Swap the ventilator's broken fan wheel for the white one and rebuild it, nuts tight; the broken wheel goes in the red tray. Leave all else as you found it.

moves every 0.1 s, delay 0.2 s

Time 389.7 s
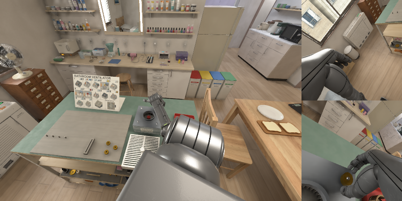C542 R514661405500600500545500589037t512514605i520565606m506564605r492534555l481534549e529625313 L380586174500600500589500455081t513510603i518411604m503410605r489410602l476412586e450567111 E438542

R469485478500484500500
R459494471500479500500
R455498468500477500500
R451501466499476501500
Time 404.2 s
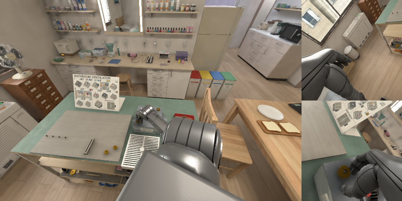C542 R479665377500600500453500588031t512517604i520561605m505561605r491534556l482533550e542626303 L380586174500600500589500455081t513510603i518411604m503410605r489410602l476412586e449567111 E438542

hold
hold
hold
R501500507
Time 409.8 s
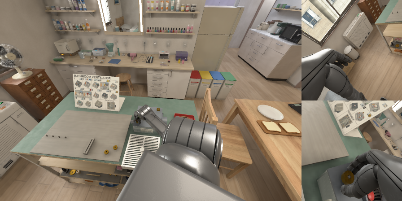C542 R477665376500600500453500588032t513517604i520561605m505561605r491534556l482533550e542627303 L380586174500600500589500455081t513510603i518411604m503410605r489410602l476412586e450567111 E438542

hold
R501500504
R501500511
R496500511
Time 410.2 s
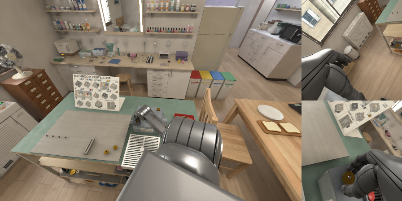C542 R477665376500600500453500588032t513517604i520562605m505562605r491534556l482533550e541627303 L380586174500600500589500455081t513510603i518411604m503410605r489410602l476412586e449567111 E438542

R486500504
R483500494
R489500486t501506500
R497499482t503508500
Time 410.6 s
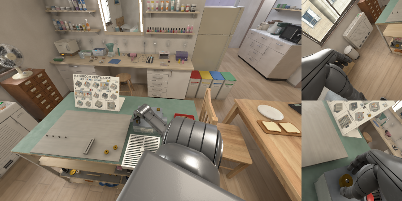C542 R475665378500600499453501588038t510511605i520562605m505562605r491534556l482533550e538627305 L380586174500600500589500455081t513510603i518411604m503410605r489410602l476412586e449567112 E438542

R506499480t502505500
R512500485t501501500
R518500496t500499500
R522500505500500500500
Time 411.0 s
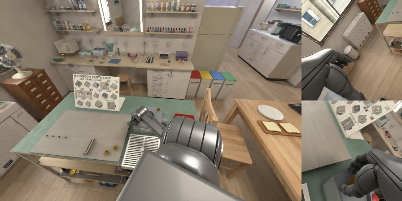C542 R474665372500600500453500588031t513518605i520562605m505562605r491534556l482533550e541628301 L380586174500600500589500455081t513510603i518411604m503410605r489410602l476412586e450567111 E438542

R526500510
R523501512m499492499
R513501515m500492499
R501500517i499493499m500498500
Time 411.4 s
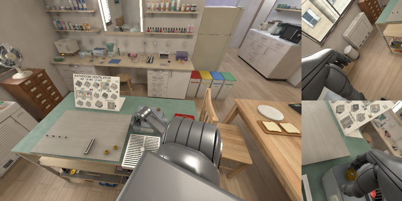C542 R479665373500600500453500588037t513517605i521566606m505567606r491534556l482533550e544627301 L380586174500600500589500455081t513510603i518411604m503410605r489410602l476412586e450567111 E438542

R492500519i499493499m500501500
R486500513i500498500
R484500504
R482499495i500501500
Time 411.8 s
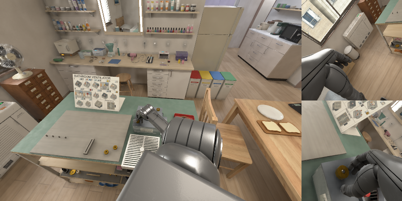C542 R480665379500600500453500588031t513517605i520561605m505561605r491534556l482533550e542626305 L380586174500600500589500455081t513510603i518411604m503410605r489410602l476412586e449567111 E438542

R480499491i500501500
R483499488
R490499484t508507500
R498500482t507509499
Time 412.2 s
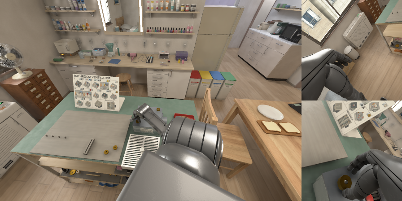C542 R474665378500600500453500588039t507510604i520562605m505562605r491534556l482533550e537627305 L380586174500600500589500455081t513510603i518411604m503410605r489410602l476412586e449567111 E438542

R506500480t503505499
R513500485t499500500
R518500496
R522500505
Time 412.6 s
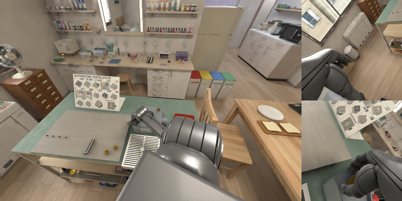C542 R474665372500600500453500588031t514519604i520562605m505562605r491534556l482533550e541628301 L380586174500600500589500455081t513510603i518411604m503410605r489410602l476412586e450567111 E438542

R526501510
R523501513m499492499
R513501515m499491499
R502500517i498493499m500497499
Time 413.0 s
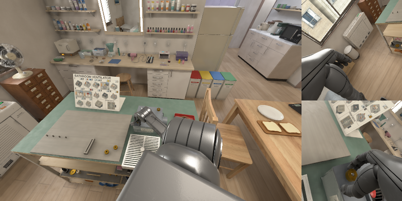C542 R480665374500600500453500588037t513517604i521567606m505566606r491534556l482533550e546626301 L380586174500600500589500455081t513510603i518411604m503410605r489410602l476412586e450567111 E438542

R492499519i499493499m500501500
R486499514i500498500
R483500504
R482500495i500501500
